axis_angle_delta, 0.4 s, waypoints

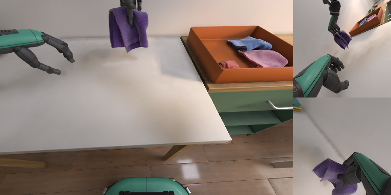R 688 64 953, 7 6 -100, 90 42 9, 4, tips 14 32 125, 21 52 126, 1 52 127, -13 48 122, -28 49 110. L 531 269 877, 25 -22 -94, -72 61 -33, 40, tips 15 -20 124, 21 -74 125, 4 -74 125, -13 -75 122, -28 -77 109. Base. Head 0 32. Camera 246 0 1085, 59 0 -81, 0 -100 0

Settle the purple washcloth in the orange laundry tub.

right position: 0.0 -0.2 0.8; rotation: -0.72 -0.70 0.00 1.4; gripper: 0.0; thumb: 0.6 3.9 -1.8; index: -0.2 -2.4 -1.1; middle: 0.4 -1.4 -0.8; ring: 0.0 0.0 0.0; little: 0.0 0.0 0.0
left position: -0.2 0.6 0.4; rotation: 0.61 0.71 -0.34 0.3; gripper: 4.0; thumb: 0.0 0.1 0.0; index: 0.0 0.0 0.0; middle: 0.1 0.0 0.0; ring: 0.0 0.0 0.0; little: 0.0 0.0 0.0
base: 0.0 0.0 0.0
head: 0.5 -0.1
